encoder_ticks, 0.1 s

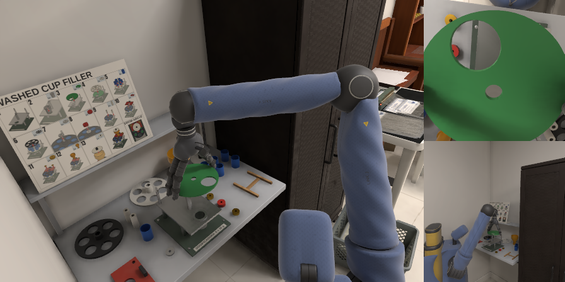R joints 153 6 -104 96 -75 62 58, 525 158 206, -2 2 -100, -54 84 2, 152, tips 0 -98 173, 15 95 176, -15 95 175. Torso joints 228. Base. Camera -241 216 838, 83 -15 -54, -24 -97 -10
3789,2120,864,3143,1198,2757,2711,152,0,-98,173,15,95,176,-15,95,175,228,0,0,2048

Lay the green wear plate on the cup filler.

3809,2097,854,3138,1242,2772,2914,152,0,-81,180,15,82,181,-15,83,180,226,0,0,2048
